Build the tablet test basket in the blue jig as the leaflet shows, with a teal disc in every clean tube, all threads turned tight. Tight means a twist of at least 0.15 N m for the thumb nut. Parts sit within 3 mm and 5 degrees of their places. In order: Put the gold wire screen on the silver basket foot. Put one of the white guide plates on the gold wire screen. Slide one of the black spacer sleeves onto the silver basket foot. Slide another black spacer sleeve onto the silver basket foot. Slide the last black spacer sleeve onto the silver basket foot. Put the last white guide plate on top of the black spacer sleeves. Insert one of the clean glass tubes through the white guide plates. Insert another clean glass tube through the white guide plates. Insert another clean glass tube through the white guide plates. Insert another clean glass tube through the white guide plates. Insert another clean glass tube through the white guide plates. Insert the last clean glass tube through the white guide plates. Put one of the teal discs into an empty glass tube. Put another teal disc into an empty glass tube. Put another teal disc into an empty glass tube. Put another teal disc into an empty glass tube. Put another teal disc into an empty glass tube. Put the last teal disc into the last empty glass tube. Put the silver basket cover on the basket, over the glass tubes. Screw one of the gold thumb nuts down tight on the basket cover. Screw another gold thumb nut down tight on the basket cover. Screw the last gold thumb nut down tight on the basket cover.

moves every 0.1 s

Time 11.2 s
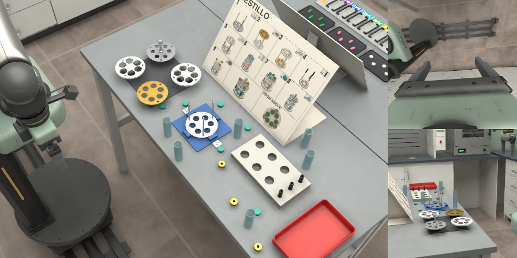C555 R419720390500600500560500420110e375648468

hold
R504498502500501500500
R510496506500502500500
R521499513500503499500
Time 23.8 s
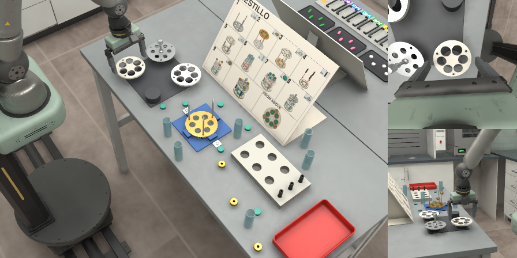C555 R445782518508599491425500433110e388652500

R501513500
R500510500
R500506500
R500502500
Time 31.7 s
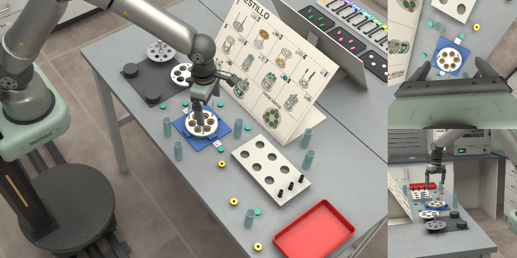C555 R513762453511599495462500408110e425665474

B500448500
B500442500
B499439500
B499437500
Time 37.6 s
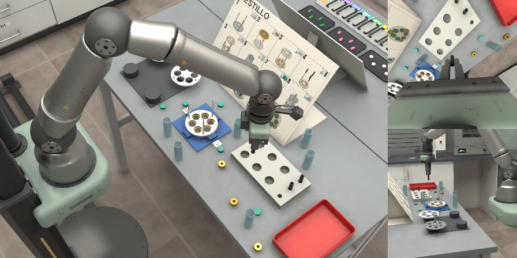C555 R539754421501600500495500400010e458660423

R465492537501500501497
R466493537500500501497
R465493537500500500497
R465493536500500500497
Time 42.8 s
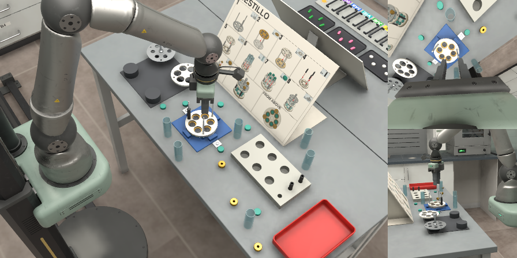C555 R511760453500600500497500400028e437651430

R542506464500499500500
R542508465500498500500
R542508465
R541508465500499499500e532515490
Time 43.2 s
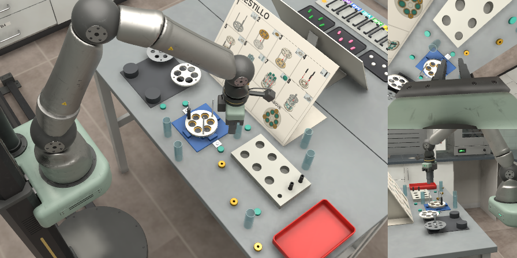C555 R530763437499600501499501400028e451657429

R541508465500498499500e532517488
R541509465e533519488
R542509465499499499500
R541509465499499499500
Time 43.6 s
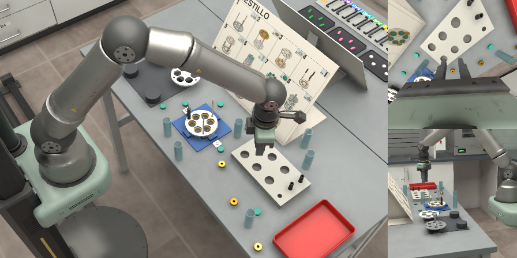C555 R548767422500600500501500400028e466665424

R541510465500499500500
R541511466500499500500
R539513467500498499500
R534515471
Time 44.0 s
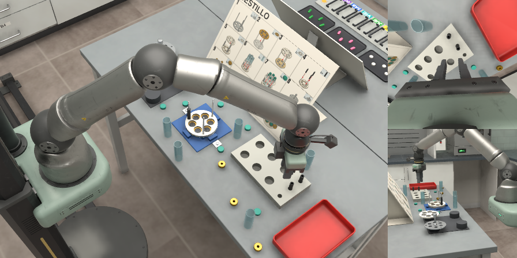C555 R566772407500600500504500400028e481679417

R521517482
R508518495
R501510500
R499504500
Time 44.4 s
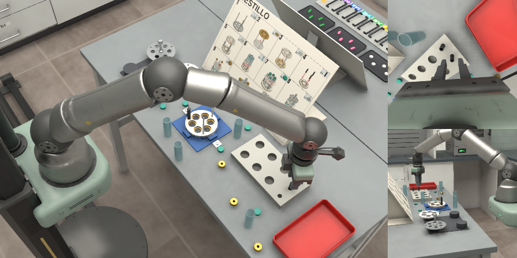C555 R569778404500600500504500400028e486686415

hold
hold
hold
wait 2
R500506501
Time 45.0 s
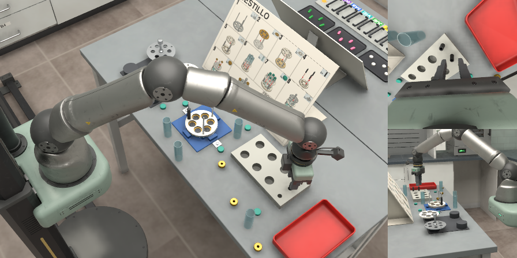C555 R569778404500600500504500400028e486685415

R500511501
R501513500
R500511500
hold
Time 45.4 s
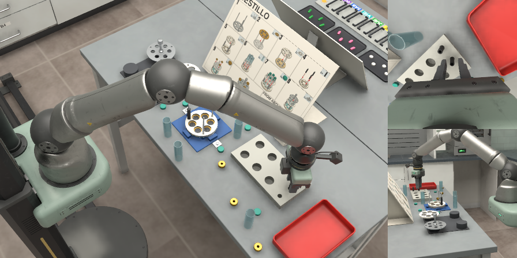C555 R569783404500600500504500400028e487687415

R500502500
hold
R500500500500500500479
hold
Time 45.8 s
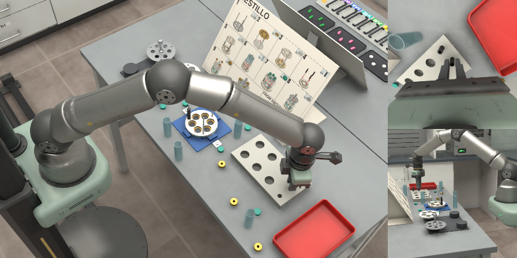C555 R569783404500600500504500400010e487687415

R500500500
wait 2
R500500500500500500497
R500500500500500500497
R500500500500500500497
R500500500500500500497
R500495500500500500497
R500487500500500500497
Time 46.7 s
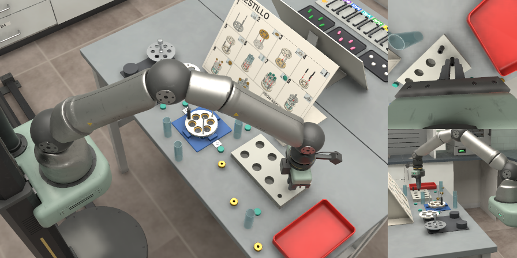C555 R569783404500600500504500400010e487687415

R499474500500500500497
R498460501500500501497
R493453506500500500497
R485455512500500500497
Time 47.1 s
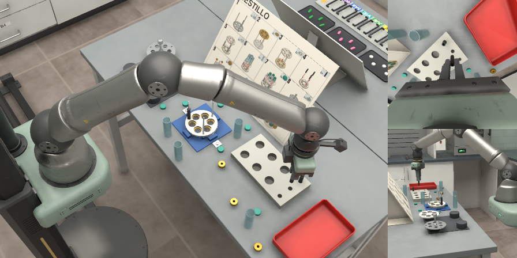C555 R568767405500600500504500400010e482681416

R474464520500500500497
R466478527500500500497
R460487531500500501497
R458491531500500501497
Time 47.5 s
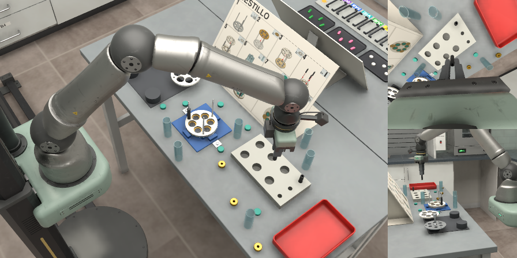C555 R554755416500600500504500400010e468667421

R458492532500500500497
R458492532500500500497
R458492532500500501497
R458492532500500501497
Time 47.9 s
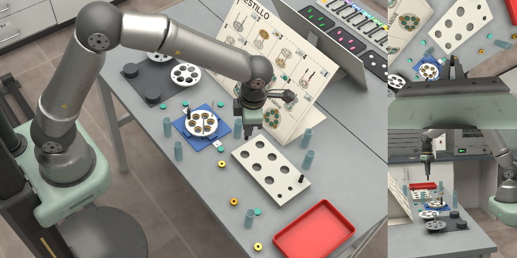C555 R535752430501600500503500400010e452657425

R459492532500500501497
R459492531500500501497
R459495530500500501497
R461500530500500500497
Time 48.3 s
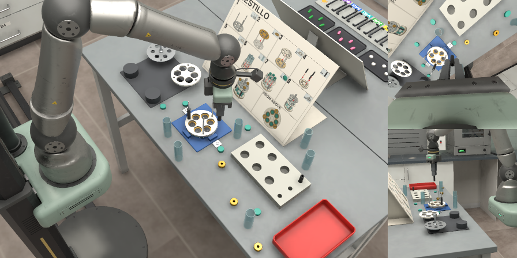C555 R516749444500600500504500400010e436651427

R471507523500500500497
R484513512500500501497
R495512505
R499506501
